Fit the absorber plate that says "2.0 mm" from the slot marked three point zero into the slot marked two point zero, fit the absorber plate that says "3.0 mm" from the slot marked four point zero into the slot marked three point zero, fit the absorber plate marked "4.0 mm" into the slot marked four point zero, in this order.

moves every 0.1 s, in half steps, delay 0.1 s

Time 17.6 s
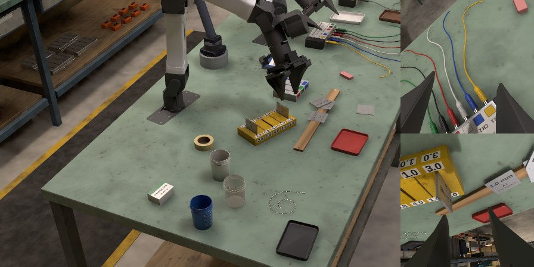C535 R555731629531584456581500558049 L602723739563554444424559471075

R567522559497516492500
R564532554496516490506
R558542551496514490500
R552544550499512491500
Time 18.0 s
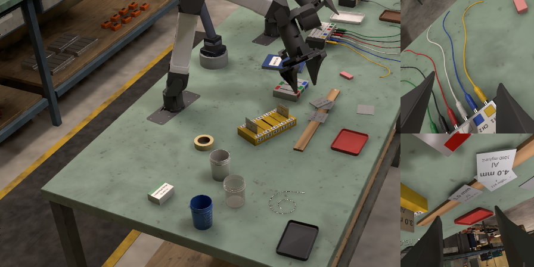C535 R568734640533581451587494548064 L602723739563554444424559471075

R546538540499510491500
R539528528499508491500
R527516516
R517506508498502497503
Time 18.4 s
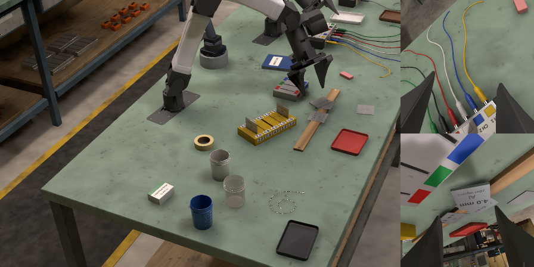C535 R575741648532580449590491542064 L602723739563554444424559471075

hold
hold
R509502504
hold
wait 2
